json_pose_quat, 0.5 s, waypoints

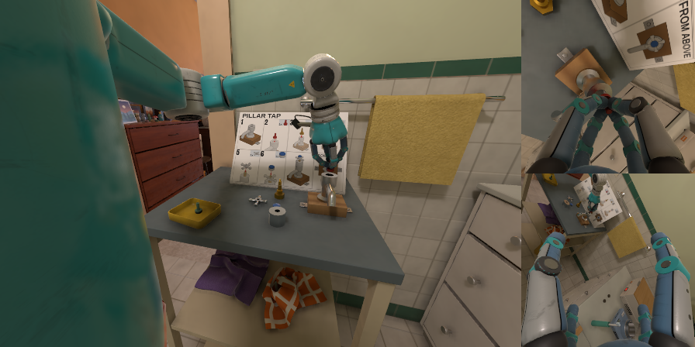R 382 -349 473, 42 81 -40, 91 -41 11, 126, tips 0 -73 123, 72 0 123, 0 72 123, -72 0 123. L 540 331 140, 42 4 -91, 57 76 30, 3, tips 0 8 122, 9 0 123, 0 -9 123, -8 0 122. Head 55 19. Camera 131 76 266, 55 77 -33, 81 -58 0
{"right": {"position": [0.382, -0.349, 0.473], "rotation": [0.256, -0.687, -0.480, -0.482], "gripper": 0.126, "thumb": [0.000, -0.073, 0.123], "index": [0.072, 0.000, 0.123], "middle": [0.000, 0.072, 0.123], "ring": [-0.072, 0.000, 0.123]}, "left": {"position": [0.540, 0.331, 0.140], "rotation": [0.195, 0.331, 0.919, 0.092], "gripper": 0.003, "thumb": [0.000, 0.008, 0.122], "index": [0.009, 0.000, 0.123], "middle": [0.000, -0.009, 0.123], "ring": [-0.008, 0.000, 0.122]}, "head": [0.952, 0.340]}

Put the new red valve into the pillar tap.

{"right": {"position": [0.383, -0.349, 0.473], "rotation": [0.256, -0.687, -0.479, -0.482]}, "left": {"position": [0.539, 0.331, 0.135], "rotation": [0.189, 0.329, 0.920, 0.099], "gripper": 0.000, "thumb": [0.000, 0.001, 0.118], "index": [-0.005, 0.000, 0.115], "middle": [0.000, 0.005, 0.115], "ring": [0.004, 0.000, 0.115]}}
